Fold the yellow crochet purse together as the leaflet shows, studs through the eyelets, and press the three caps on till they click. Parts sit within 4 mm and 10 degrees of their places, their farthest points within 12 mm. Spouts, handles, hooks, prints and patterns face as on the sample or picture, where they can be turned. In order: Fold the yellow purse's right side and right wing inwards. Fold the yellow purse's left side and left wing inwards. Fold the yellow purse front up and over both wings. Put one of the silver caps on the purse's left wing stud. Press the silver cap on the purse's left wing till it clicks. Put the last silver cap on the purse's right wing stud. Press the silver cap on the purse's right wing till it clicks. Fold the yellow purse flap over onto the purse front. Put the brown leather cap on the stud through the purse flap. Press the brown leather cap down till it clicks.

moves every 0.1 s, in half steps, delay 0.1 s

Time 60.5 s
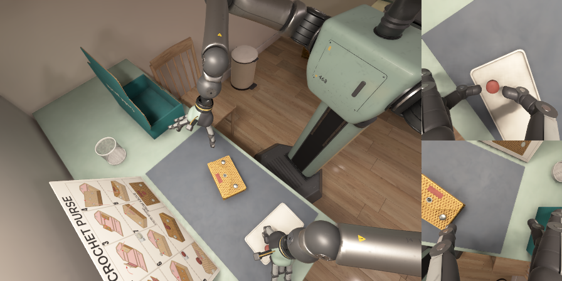C559 R478657349470594482411480542126t500424645i523602630m500574647r477602630e507571433 L539691251483598497483500599033t500526629i523398630m500476630r477398630e618586241

L503506502
hold
L500500503
hold
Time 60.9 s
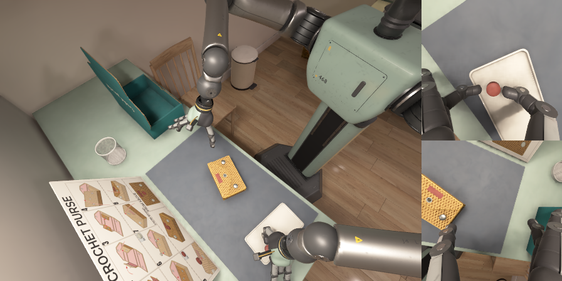C559 R478657349470594482411480542126t500424645i523602630m500574647r477602630e507571433 L539693251483598497483500599032t500526629i523398630m500476630r477398630e617587241

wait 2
Lt500498500m500503501
Lt500496500m500504501
Lm500504501
Lt500496500m500505500
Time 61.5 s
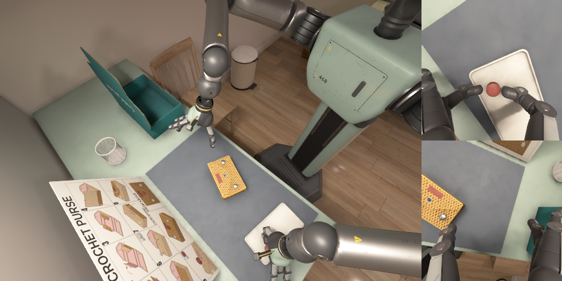C559 R478657349470594482411480542126t500424645i523602630m500574647r477602630e507571433 L539693251483598497483500599028t500525629i523398630m500479631r477398630e617587241

Lt500496500m500505500
Lm500505500
Lt500497500m500505500
Lt500501499m500501499
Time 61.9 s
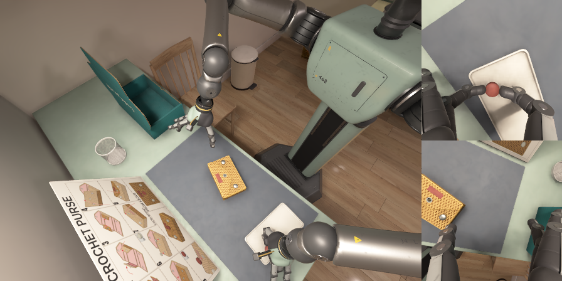C559 R478657349470594482411480542126t500424645i523602630m500574647r477602630e507571433 L539693251482598497483500599020t500521630i523398630m500484631r477398630e617587241

Lt500499498i500502501m500504497r500502501
Li500505504r500505504
Lt500496498i500506505m500505498r500506505
Li500504503r500504503
Li500502502r500502502
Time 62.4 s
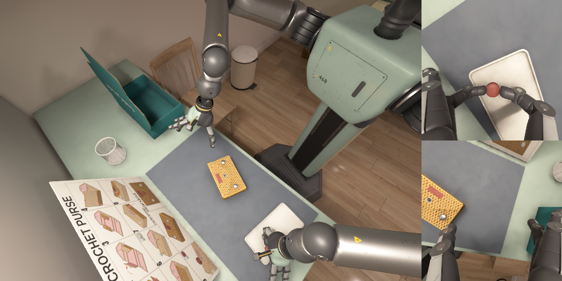C559 R478657349470594482411480542126t500424645i523602630m500574647r477602630e507571433 L539693251483598497483500599019t500522629i523405635m500485630r477405635e617587241

Li500501501r500501501
Lm500505498
L498486509500504500500i500501500r500501500
L494464518500512500500i500501501r500501501
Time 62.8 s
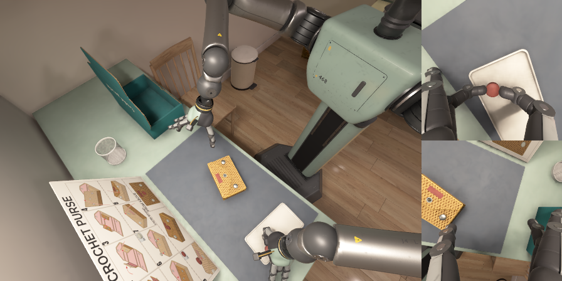C559 R478657349470594482411480542126t500424645i523602630m500574647r477602630e507571433 L539693251482598497483500599018t500521628i523407638m500485630r477407638e617587241

L483450540498520499500
L471448566498526499500t500496499i500503502m500505498r500503502
L460454587500528500500i500502501r500502501
L456466592500526500500
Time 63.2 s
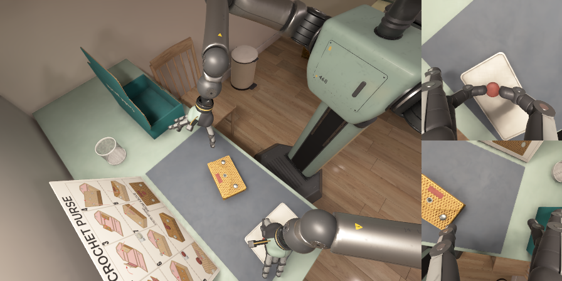C559 R479657349470594482412480542126t500424645i523602630m500574647r477602630e507571433 L535684259482598499497500600018t500521629i523409638m500485630r477409638e614582243

L454476595500526500500i500501501m500506498r500501501e430478540
L454482595500528500500i500503502r500503502
L455486594500526500500
L454488598500526500500i500500499r500500499
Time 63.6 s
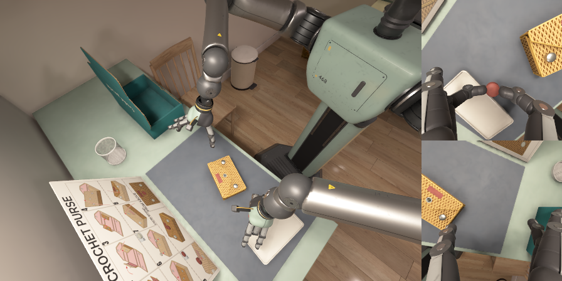C559 R478657349470594482411480542126t500424645i523602630m500574647r477602630e507571433 L525678279483598503517500599018t500521629i523411640m500485631r477411640e601577251

L457492595500526500500i500499499r500499499
L455496596502528501500i500501500r500501500
L456500592502528501500i500504502r500504502
L459502584500526500500
